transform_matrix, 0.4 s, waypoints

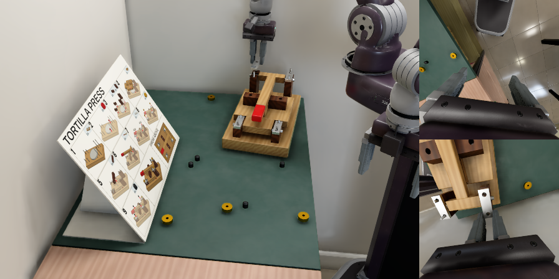R -2 -577 1014, 1 1 -100, 47 -88 0, 19. L 349 14 1057, 0 0 -100, 0 100 0, 94. Base. Camera 1078 224 1602, -60 -57 -56, -68 73 -1
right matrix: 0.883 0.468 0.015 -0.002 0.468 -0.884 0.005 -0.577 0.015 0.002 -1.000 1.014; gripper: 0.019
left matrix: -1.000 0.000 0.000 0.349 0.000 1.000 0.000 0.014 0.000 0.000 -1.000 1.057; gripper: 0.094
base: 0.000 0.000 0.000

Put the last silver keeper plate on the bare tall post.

right matrix: 0.884 0.468 0.015 -0.002 0.468 -0.884 0.004 -0.577 0.015 0.003 -1.000 1.002; gripper: 0.000
left matrix: -1.000 0.000 0.000 0.349 0.000 1.000 -0.001 0.014 0.000 -0.001 -1.000 1.057
base: 0.000 0.000 0.001
